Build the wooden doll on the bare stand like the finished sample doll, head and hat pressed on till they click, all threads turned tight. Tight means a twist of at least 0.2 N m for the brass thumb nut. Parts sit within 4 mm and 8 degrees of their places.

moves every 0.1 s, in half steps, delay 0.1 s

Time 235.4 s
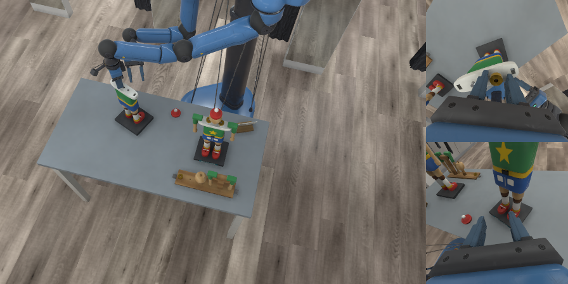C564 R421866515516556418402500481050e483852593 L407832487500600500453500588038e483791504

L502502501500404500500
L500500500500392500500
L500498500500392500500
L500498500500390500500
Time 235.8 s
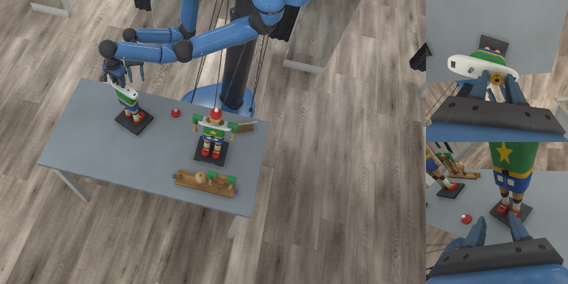C564 R421866515516556418402500481050e483852593 L407832487500600500409500541038e483791504

L500498500500390500500
L500498500500390500500
L500500500500390500500
L502500501500390500500
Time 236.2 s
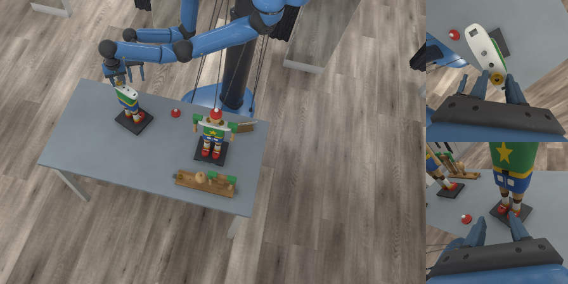C564 R421866515516556418402500481050e483852593 L407832487500600500413500450038e483791503

L502500501500390500500
L500500500500390500500
L500500500500390500500
L500498500500390500500
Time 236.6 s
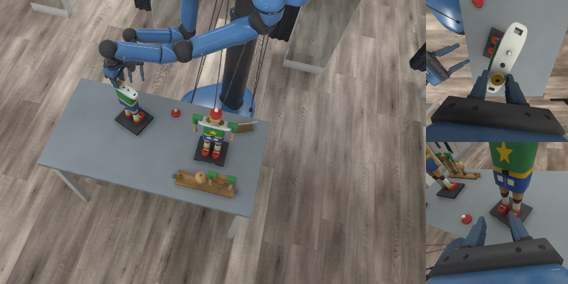C564 R421866515516556418402500481050e483852593 L407832487500600500479500402038e483792503

L500498500500392500500
L500498500500390500500
L502500501500390500500
L502500501500390500500
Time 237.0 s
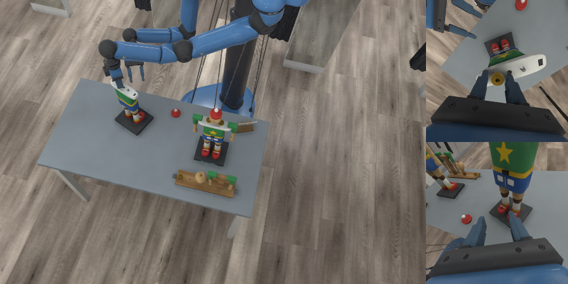C564 R421866515516556418402500481050e483852593 L407832487500600500558500419038e483791503

L500500500500390500500
L500498500500390500500
L500498500500390500500
L500500500500390500500
